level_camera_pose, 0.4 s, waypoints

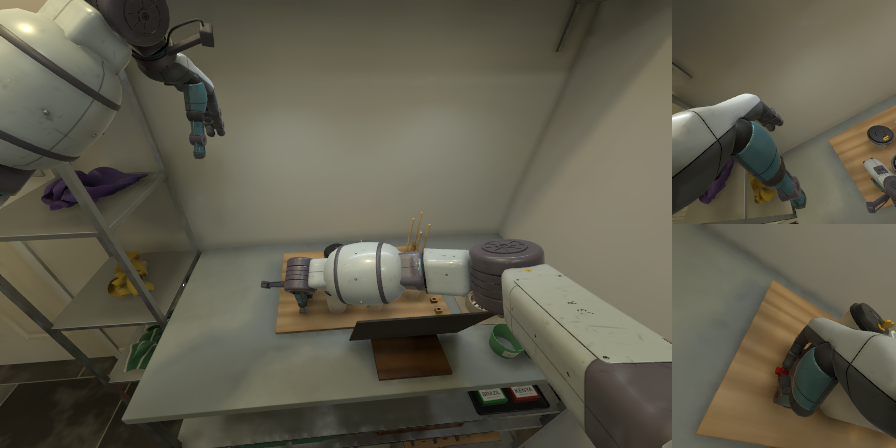R -100 735 564, 0 99 -11, 8 11 99, 5, tips 25 39 134, 27 73 136, 8 56 81. L -277 186 577, 0 100 0, 12 0 -99, 119, tips 22 14 152, 30 -130 154, 6 -130 154. Base. Camera 748, 0 58 81, 100 0 0
R475684391500599489508511599005t500500500i500500500m500500500 L431547394500600500512500401119t500500500i500500500m500500500 B500500500

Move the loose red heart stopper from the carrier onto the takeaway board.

R475684391500599489508511599003t500501500i500500501
